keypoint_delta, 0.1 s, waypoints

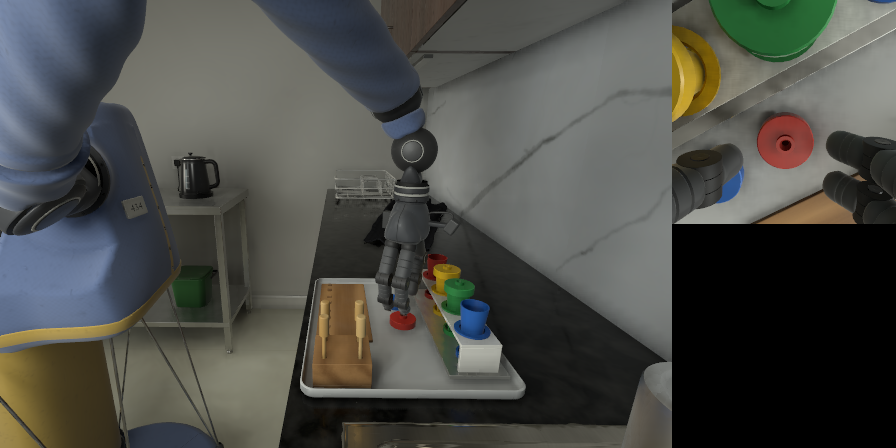R 131 293 594, 0 100 0, -53 -1 -85, 56, tips 0 -40 176, 15 38 178, -15 39 178. Base. Camera 1219, 0 26 97, 100 -1 0

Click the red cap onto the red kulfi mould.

R501527499502501505497501497t500499500i500500500m500500500 B499500500
